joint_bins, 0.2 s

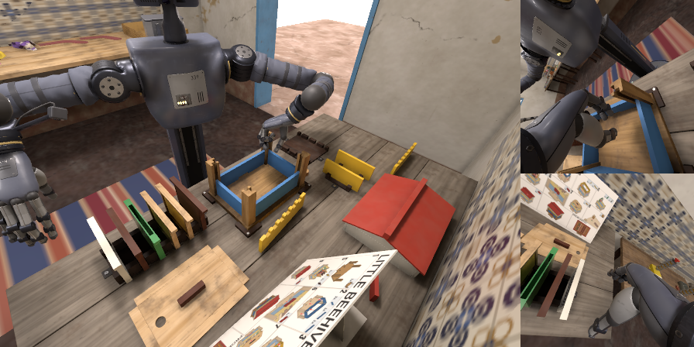R joints 1 87 18 120 78 -76 30, 456 -406 223, 0 0 -100, 100 0 0, 96, tips 15 -12 123, 21 106 124, 4 106 125, -13 107 122, -28 104 102. L joints 64 61 -57 117 121 -91 -94, 370 193 145, 15 -22 -96, 82 57 0, 22, tips 15 -28 125, 24 -65 126, 7 -65 125, -10 -40 66, -22 -39 60. Torso joints 632. Base. Camera 932 -188 635, -63 38 -67, 49 87 4

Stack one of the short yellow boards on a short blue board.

128 128 128 128 128 128 128 255 128 128 128 128 128 128 128 128 128 128 128 128 128 128 128 125 144 132 118 128 129 133 57 128 128 128 128 128 128 128 128 128 128 128 128 128 128 128 128 128 128 128
